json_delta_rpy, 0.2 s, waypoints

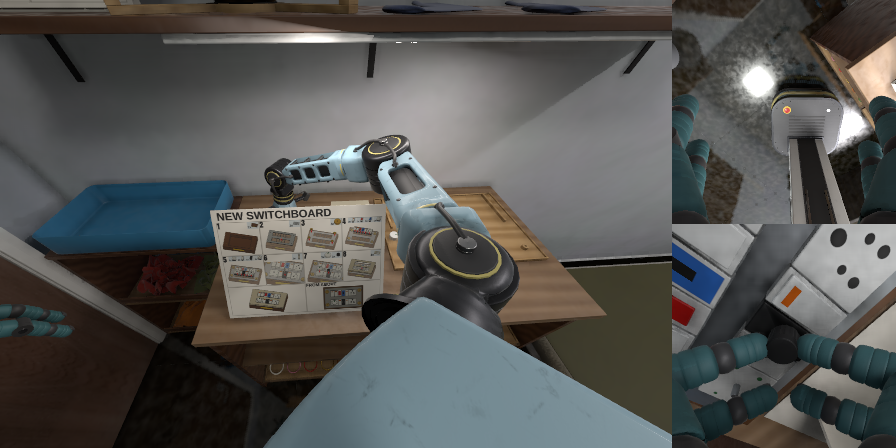R 532 -387 59, 1 9 -100, -97 23 1, 14, tips 18 -16 110, 19 14 108, -19 12 107, -19 -12 107. L 522 142 271, 0 0 -100, 0 -100 0, 112, tips 19 66 131, 19 -66 131, -19 -66 131, -19 66 131. Base. Head -54 46. Camera 101 -67 624, 40 -57 -72, -81 -58 0

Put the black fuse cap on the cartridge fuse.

{"right": {"position": {"x": 0.2, "y": -0.3, "z": -2.7}, "grip": 0.00, "thumb": {"thumb_x": 0.0, "thumb_y": 3.8, "thumb_z": -2.0}, "index": {"index_x": 0.0, "index_y": -4.1, "index_z": -2.1}, "middle": {"middle_x": 0.0, "middle_y": -0.1, "middle_z": 0.1}, "ring": {"ring_x": 0.0, "ring_y": 0.2, "ring_z": -0.1}}, "left": {"position": {"x": 0.1, "y": 0.1, "z": -0.1}}, "base": {"forward": 0.1, "left": 0.0, "turn_left": 0.0}, "head": {"pan": 0.2, "tilt": 0.0}}
